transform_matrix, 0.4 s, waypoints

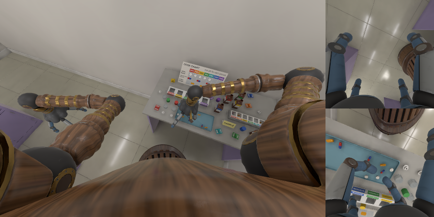R 419 -205 68, -1 -1 -100, 77 64 -1, 29, tips 0 -24 163, 146 0 157, 0 24 163, -142 0 161. L 437 652 71, 0 0 -100, 69 -73 0, 195, tips 0 110 179, 110 0 179, 0 -110 179, -110 0 179. Camera 99 -5 840, 44 -4 -90, -8 -100 0
right matrix: -0.643 0.766 -0.008 0.419 0.766 0.642 -0.008 -0.205 -0.001 -0.011 -1.000 0.068; gripper: 0.029; thumb: 0.000 -0.024 0.163; index: 0.146 0.000 0.157; middle: 0.000 0.024 0.163; ring: -0.142 0.000 0.161
left matrix: 0.727 0.687 0.001 0.437 0.687 -0.727 0.004 0.652 0.004 -0.003 -1.000 0.071; gripper: 0.195; thumb: 0.000 0.110 0.179; index: 0.110 0.000 0.179; middle: 0.000 -0.110 0.179; ring: -0.110 0.000 0.179

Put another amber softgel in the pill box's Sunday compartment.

right matrix: -0.639 0.769 -0.002 0.421 0.769 0.639 0.001 -0.195 0.002 -0.001 -1.000 0.056; thumb: 0.000 -0.024 0.162; ring: -0.146 0.000 0.157
left matrix: 0.727 0.687 0.001 0.437 0.687 -0.727 0.004 0.651 0.004 -0.002 -1.000 0.071
